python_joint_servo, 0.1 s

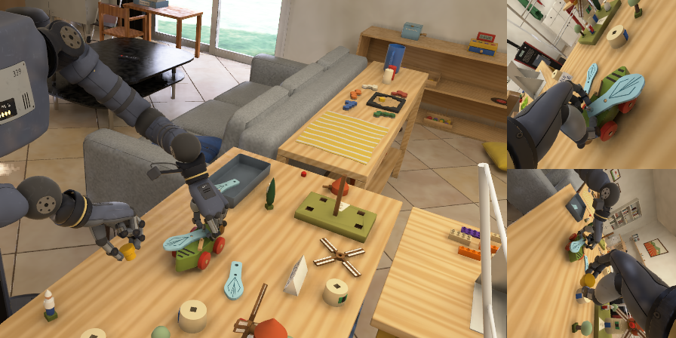R joints 69 62 -83 123 67 -34 -15, 488 -127 150, 39 9 -92, 25 95 20, 23, tips 16 28 124, 24 67 125, 6 65 125, -10 43 56, -22 42 51. L joints 36 29 -45 102 32 -72 15, 561 112 49, 4 8 -100, -86 51 0, 15, tips 16 -26 107, 18 -66 108, 6 -46 62, -10 -43 56, -22 -42 51. Torso joints 701. Camera 912 -781 781, -24 84 -49, 94 33 11
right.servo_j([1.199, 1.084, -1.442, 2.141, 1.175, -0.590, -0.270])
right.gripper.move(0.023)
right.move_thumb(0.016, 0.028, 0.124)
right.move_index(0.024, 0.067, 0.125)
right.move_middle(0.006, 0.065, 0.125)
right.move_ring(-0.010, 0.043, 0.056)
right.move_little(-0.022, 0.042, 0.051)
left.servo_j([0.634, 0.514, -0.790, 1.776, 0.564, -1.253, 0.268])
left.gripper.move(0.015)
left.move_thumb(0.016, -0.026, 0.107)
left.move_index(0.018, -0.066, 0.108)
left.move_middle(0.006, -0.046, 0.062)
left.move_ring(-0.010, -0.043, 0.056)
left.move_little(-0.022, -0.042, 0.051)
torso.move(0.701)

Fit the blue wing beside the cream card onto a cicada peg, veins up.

right.gripper.move(0.008)
right.move_thumb(0.018, 0.046, 0.119)
right.move_index(0.022, 0.056, 0.122)
right.move_middle(0.005, 0.058, 0.123)
right.move_ring(-0.010, 0.042, 0.056)
right.move_little(-0.021, 0.041, 0.051)
left.servo_j([0.636, 0.514, -0.790, 1.777, 0.565, -1.257, 0.268])
left.gripper.move(0.022)
left.move_thumb(0.015, -0.020, 0.107)
left.move_index(0.017, -0.073, 0.108)
left.move_middle(0.006, -0.045, 0.065)
left.move_ring(-0.010, -0.042, 0.058)
left.move_little(-0.022, -0.041, 0.052)
